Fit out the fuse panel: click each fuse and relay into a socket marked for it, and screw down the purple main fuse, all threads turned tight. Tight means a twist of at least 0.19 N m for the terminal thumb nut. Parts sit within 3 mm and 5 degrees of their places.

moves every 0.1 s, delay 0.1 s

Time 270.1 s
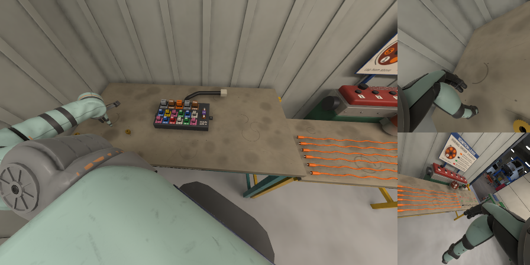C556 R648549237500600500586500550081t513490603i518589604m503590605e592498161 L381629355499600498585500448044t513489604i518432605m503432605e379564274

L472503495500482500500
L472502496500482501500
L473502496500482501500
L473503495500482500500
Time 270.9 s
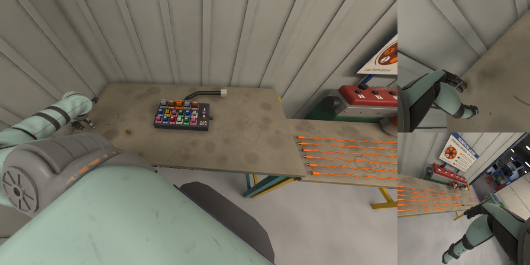C556 R648549237500600500586500550081t513490603i518589604m503590605e592498160 L356632350500600499600500501044t513489604i518432605m503432605e381568278

L473502495500482501500
L473503495500482500500
L474503496501484500500
L477501496500486501500
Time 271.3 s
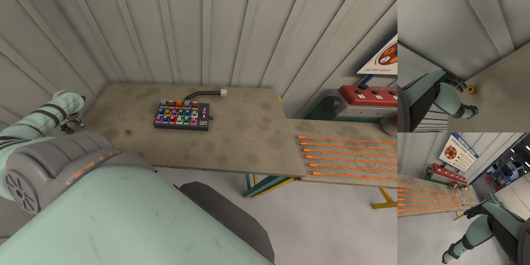C556 R648549237500600500586500550081t513490603i518589604m503590605e592498160 L343634348501600500596499529044t513489604i518432605m503432605e383571285

L485500497500490501500
hold
L500498499500499501500
hold
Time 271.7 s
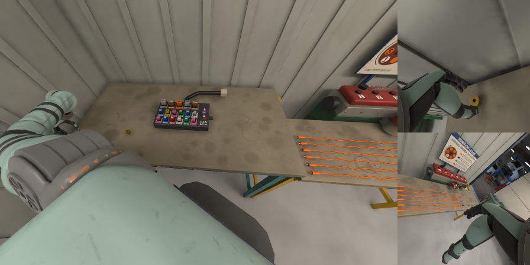C556 R648549237500600500586500550081t513490603i518589604m503590605e592498160 L336635347501600500590499543044t513489604i518432605m503432605e385572290

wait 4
L501498500
hold
hold
L502508500t500494500i500505500m500505500
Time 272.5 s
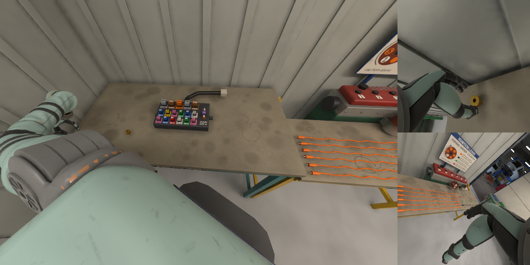C556 R648549237500600500586500550081t513490603i518589604m503590605e592498160 L336635347500600500590500543044t513489604i518432605m503432605e385572290

L502517500
L501516500i500505500m500505500
L501511500t500496500i500505500m500505500
L501505499t500496500i500505500m500505500
